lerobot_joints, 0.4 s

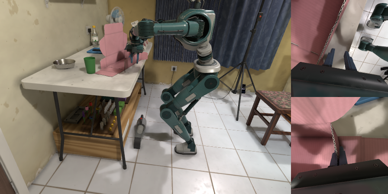R joints 80 42 -100 110 43 -69 82, 516 -151 759, 54 0 -84, -2 -100 -1, 2. L joints 89 33 -99 106 85 -80 -16, 430 102 792, 4 -1 -100, -100 0 -4, 30. Torso joints 278. Base. Camera 202 1324 1153, 10 -88 -47, -99 -13 4
{"right_j1.pos": 79.7, "right_j2.pos": 41.6, "right_j3.pos": -100.1, "right_j4.pos": 110.3, "right_j5.pos": 43.3, "right_j6.pos": -68.8, "right_j7.pos": 82.1, "right_grip.pos": 2, "left_j1.pos": 89.5, "left_j2.pos": 33.1, "left_j3.pos": -99.2, "left_j4.pos": 106.3, "left_j5.pos": 85.0, "left_j6.pos": -80.1, "left_j7.pos": -15.9, "left_grip.pos": 28, "t1.pos": 278.0, "forward.pos": 0.0, "left.pos": 0.0, "turn_left.pos": 0.0}

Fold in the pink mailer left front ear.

{"right_j1.pos": 79.2, "right_j2.pos": 41.2, "right_j3.pos": -100.4, "right_j4.pos": 109.0, "right_j5.pos": 44.7, "right_j6.pos": -68.2, "right_j7.pos": 81.2, "right_grip.pos": 0, "left_j1.pos": 92.8, "left_j2.pos": 38.3, "left_j3.pos": -93.7, "left_j4.pos": 105.6, "left_j5.pos": 91.5, "left_j6.pos": -82.7, "left_j7.pos": -15.9, "left_grip.pos": 28, "t1.pos": 277.5, "forward.pos": 0.2, "left.pos": 0.1, "turn_left.pos": 0.0}
